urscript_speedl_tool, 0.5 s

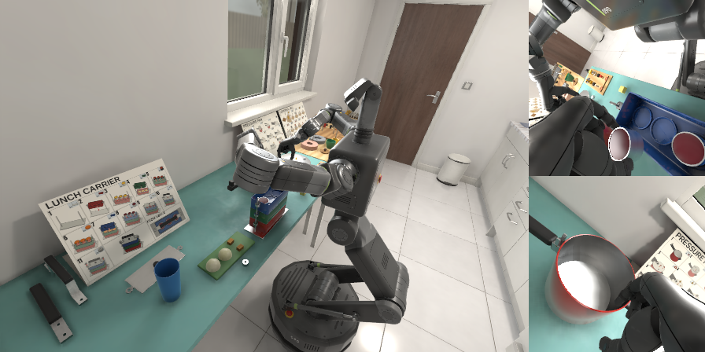R 161 569 1153, 0 100 0, -84 0 54, 32, tips 15 15 124, 15 79 126, 6 44 74, -10 40 66, -22 40 59. L 48 535 891, -11 98 17, -85 0 -53, 26, tips 15 -19 124, 16 -74 125, 6 -45 62, -10 -42 56, -22 -42 51. Base. Camera 764, 4 51 86, 100 -9 0

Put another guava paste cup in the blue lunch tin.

speedl(in_tool([0.001, -0.001, 0.000, 0.00, 0.00, 0.00]), a=5) # right
rq_move(172) # right
set_thumb([0.000, 0.000, 0.000]) # right
set_index([0.000, 0.000, 0.000]) # right
set_middle([0.000, 0.000, 0.000]) # right
set_ring([0.000, 0.000, 0.000]) # right
set_little([0.000, 0.000, 0.000]) # right
speedl(in_tool([0.063, -0.034, 0.021, 0.04, -0.01, 0.17]), a=5) # left
rq_move(226) # left
set_thumb([0.000, 0.000, 0.000]) # left
set_index([0.000, 0.000, 0.000]) # left
set_middle([0.000, 0.000, 0.000]) # left
set_ring([0.000, 0.000, 0.000]) # left
set_little([0.000, 0.000, 0.000]) # left
set_base([0.000, 0.000, 0.000])
